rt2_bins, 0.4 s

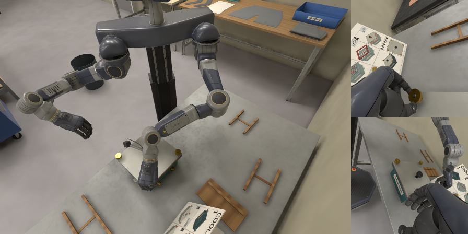R 267 -434 242, 0 -1 -100, 26 97 -1, 40, tips 15 19 124, 21 74 126, 4 74 125, -13 75 122, -28 76 109. L 535 -180 124, 1 0 -100, -92 40 0, 7, tips 13 -33 123, 15 -63 125, 6 -45 63, -10 -42 56, -22 -42 51. Base. Camera 857 -86 916, -64 10 -76, 22 97 -5

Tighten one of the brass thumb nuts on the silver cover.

0 128 128 128 128 128 128 149 128 128 128 128 128 128 128 128 128 128 128 128 128 128 128 127 126 128 128 129 115 255 128 128 128 128 128 128 128 128 128 128 128 128 128 128 128 128 128 128
